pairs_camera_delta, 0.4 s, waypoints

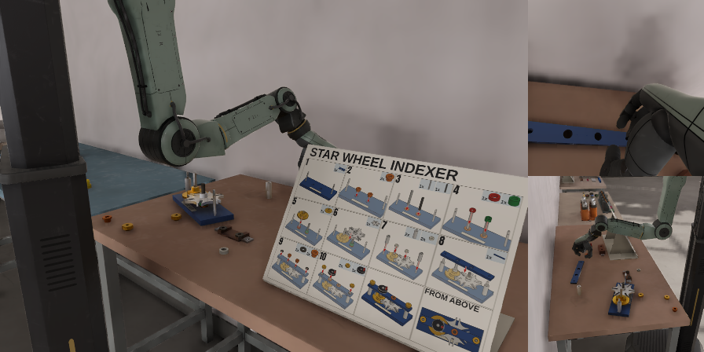R 160 24 1175, 0 96 28, 99 -3 11, 18, tips 22 30 129, 23 83 130, 8 52 90, -14 49 79. Base. Camera 442, -1 -96 -27

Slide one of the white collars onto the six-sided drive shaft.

position x=+125 y=+46 z=-66 rotation rx=+0.1 ry=+21.3 rz=+5.3 thumb thumb_x=+0 thumb_y=+0 thumb_z=-1 index index_x=+0 index_y=+0 index_z=+0 middle middle_x=+0 middle_y=+0 middle_z=+0 ring ring_x=+0 ring_y=+0 ring_z=+0 | base forward=+0 left=+0 turn_left=+0.0
